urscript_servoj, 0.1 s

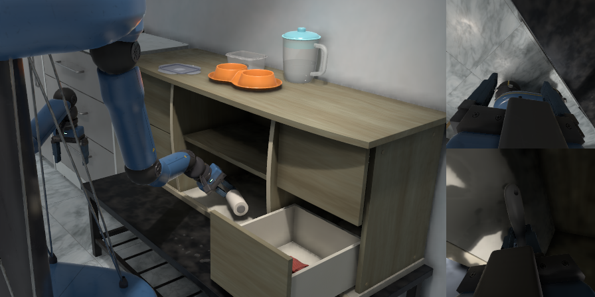R joints 5 12 67 -47 -54 -14, 586 -397 50, 41 -64 -66, 30 -59 75, 23. L joints -9 11 103 0 -114 9, 488 153 165, 0 0 -100, 0 -100 0, 94. Torso joints 325. Base. Camera -1096 -728 878, 91 19 -36, 21 -98 0
servoj([0.0957, 0.2123, 1.1653, -0.8202, -0.9478, -0.2502]) # right
rq_move(194) # right
servoj([-0.1510, 0.1990, 1.7912, 0.0001, -1.9908, 0.1510]) # left
rq_move(0) # left
set_torso([0.325])
set_base([0.000, 0.000, 0.0000])

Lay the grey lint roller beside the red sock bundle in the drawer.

servoj([0.0645, 0.0775, 1.4183, -0.7188, -1.0728, -0.3775]) # right
rq_move(254) # right
set_base([0.000, 0.000, -0.0001])
